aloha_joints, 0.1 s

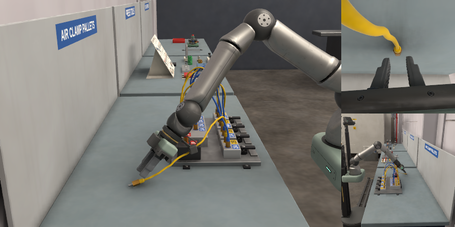R joints 11 49 31 98 68 -12 91, 712 156 47, 62 22 -75, -33 94 -1, 27. Torso joints 485. Base. Camera 587 1189 552, 3 -95 -30, -100 -3 -2
[0.185, 0.863, 0.535, 1.706, 1.185, -0.217, 1.580, 0.24, 0.485, 0.000, 0.000, 0.000]

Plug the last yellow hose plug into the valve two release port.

[0.215, 0.923, 0.596, 1.703, 1.088, -0.299, 1.660, 0.24, 0.485, 0.000, 0.000, 0.000]
